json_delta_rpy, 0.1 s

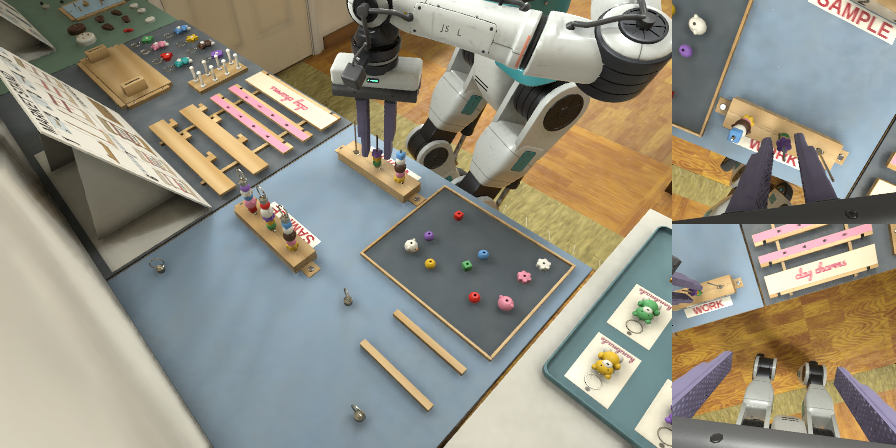R 367 68 262, 0 0 -100, 0 -100 0, 128. L 442 293 61, 0 -2 -100, 84 -54 1, 27. Base. Camera 650 843 565, -13 -63 -77, -95 30 -8

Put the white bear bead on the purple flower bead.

{"left": {"position": {"x": 0.0, "y": -0.1, "z": 5.4}}}
